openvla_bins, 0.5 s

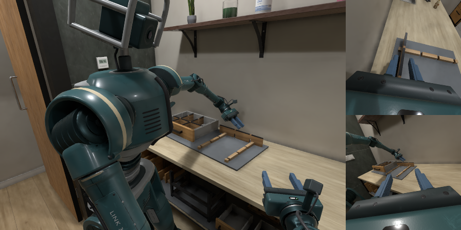R 297 175 546, 21 -35 91, 98 2 -21, 60. L 418 69 1205, 55 73 -40, -76 25 -60, 28. Base. Camera 1411, -5 -94 -34

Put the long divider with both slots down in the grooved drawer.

128 128 128 128 128 128 140 129 148 134 130 128 128 66 128 128 128
